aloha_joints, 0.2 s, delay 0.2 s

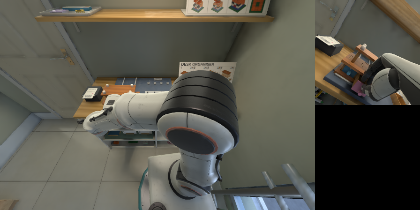R joints -61 8 125 -98 65 107, 491 358 93, 40 -5 -91, 91 -12 41, 7, tips 21 50 176, 34 78 178, 9 79 178, -15 61 80, -32 59 73. Torso joints 393. Base. Camera 17 149 655, 64 -8 -77, -12 -99 0
[-1.060, 0.141, 2.177, -1.715, 1.129, 1.869, 0.05, 0.021, 0.050, 0.176, 0.034, 0.078, 0.178, 0.009, 0.079, 0.178, -0.015, 0.061, 0.080, -0.032, 0.059, 0.073, 0.393, 0.000, 0.000, 0.000]

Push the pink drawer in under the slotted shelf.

[-1.173, 0.199, 2.112, -1.630, 1.396, 1.997, 0.06, 0.021, 0.052, 0.176, 0.034, 0.082, 0.178, 0.009, 0.081, 0.178, -0.014, 0.058, 0.089, -0.031, 0.057, 0.078, 0.393, 0.000, 0.000, 0.000]
